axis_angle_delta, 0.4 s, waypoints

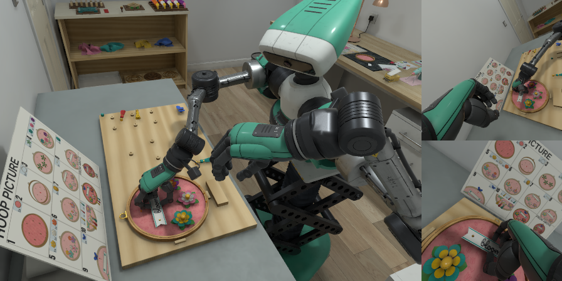R 583 186 845, 2 11 -99, 99 12 3, 15, tips 16 26 107, 17 66 108, 7 45 63, -10 43 55, -22 42 51. L 440 383 1157, 20 -16 -97, -77 59 -26, 12, tips 15 -33 125, 21 -60 125, 4 -60 126, -12 -61 122, -28 -63 109. Base. Camera 583 724 1504, -21 -76 -61, -97 22 6

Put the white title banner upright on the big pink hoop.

right position: 0.0 0.0 0.0; gripper: 1.7; thumb: 0.0 -0.3 0.0; index: 0.0 0.1 0.0; middle: 0.0 0.0 0.0; ring: 0.0 -0.1 0.0; little: 0.1 0.0 0.0
left position: 0.0 0.0 0.0; gripper: 1.2; thumb: 0.0 0.0 0.0; index: 0.0 0.0 0.0; middle: 0.0 0.0 0.0; ring: 0.0 0.0 0.0; little: 0.0 0.0 0.0
base: 0.0 0.0 0.0
